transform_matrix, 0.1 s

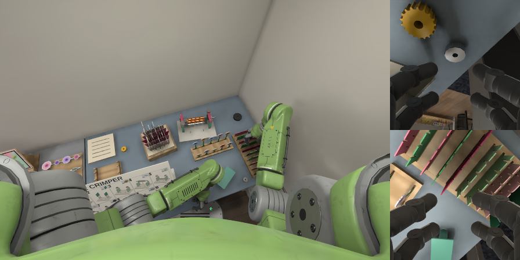R 412 -294 166, 0 0 -100, -52 -85 0, 36, tips 18 -26 147, 18 26 147, -18 26 147, -18 -26 146. L 158 12 47, -35 31 -88, -66 -75 0, 36, tips 19 26 146, 18 -26 146, -18 -26 147, -18 26 147. Base. Head 0 62. Camera 96 -1 895, 47 0 -88, 0 -100 0
right matrix: 0.853 -0.522 -0.003 0.412 -0.522 -0.853 0.002 -0.294 -0.004 0.000 -1.000 0.166; gripper: 0.036; thumb: 0.018 -0.026 0.147; index: 0.018 0.026 0.147; middle: -0.018 0.026 0.147; ring: -0.018 -0.026 0.146
left matrix: 0.662 -0.663 -0.350 0.158 -0.586 -0.749 0.309 0.012 -0.467 0.000 -0.884 0.047; gripper: 0.036; thumb: 0.019 0.026 0.146; index: 0.018 -0.026 0.146; middle: -0.018 -0.026 0.147; ring: -0.018 0.026 0.147
base: 0.000 0.000 0.000
head: 0.000 1.081

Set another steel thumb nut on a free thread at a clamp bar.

right matrix: 0.853 -0.522 -0.003 0.412 -0.522 -0.853 0.001 -0.294 -0.004 0.001 -1.000 0.166; middle: -0.018 0.027 0.147
left matrix: 0.677 -0.643 -0.359 0.157 -0.568 -0.766 0.301 0.012 -0.468 0.001 -0.884 0.037; middle: -0.018 -0.026 0.146; ring: -0.018 0.026 0.146
